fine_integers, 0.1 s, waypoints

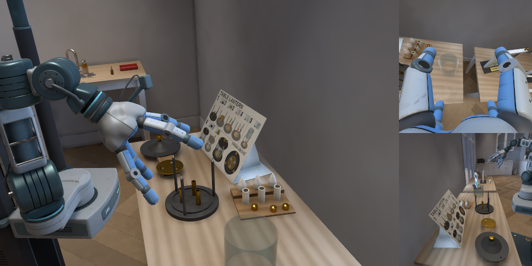R 450 -282 444, 71 7 -70, -25 -91 -34, 160, tips 0 -93 158, 93 0 158, 0 93 158, -93 0 158. Base. Camera 576 -873 785, -9 90 -43, 100 7 -5
45045,-28168,44387,-26510,5343,-10823,16040,0,-9329,15755,9312,0,15762,0,9317,15760,-9313,0,15761,0,0,0

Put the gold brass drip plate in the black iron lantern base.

45229,-28048,44314,-26538,5344,-10793,16040,0,-9326,15756,9309,0,15763,0,9309,15763,-9309,0,15763,4477,396,1843
